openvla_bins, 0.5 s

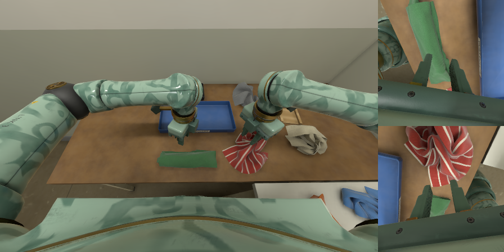R 218 41 458, 3 61 79, 47 69 -55, 33. L -20 44 470, -3 61 79, 44 -71 56, 32. Base. Head 0 58. Camera 546, 0 -53 -85

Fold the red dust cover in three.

180 135 121 137 86 74 60 188 136 126 139 165 176 61 128 128 128 128 128
